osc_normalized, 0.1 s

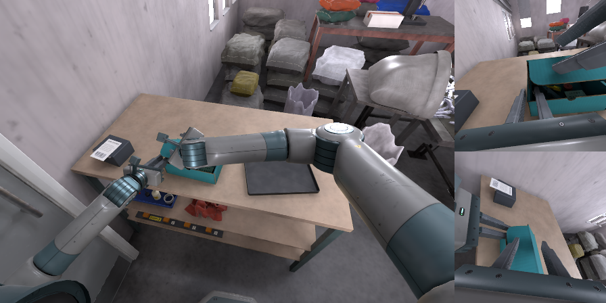R 620 272 194, 63 50 -60, 78 -42 47, 60. L 616 348 102, 90 -9 -43, -9 -100 2, 23. Base. Camera 133 14 738, 66 9 -75, 14 -99 0

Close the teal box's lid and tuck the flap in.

[0.000, 0.000, 0.000, 0.000, 0.000, 0.000, 0.07, 0.002, 0.053, 0.011, -0.010, 0.020, -0.030, 0.64, 0.000, 0.000, 0.000]
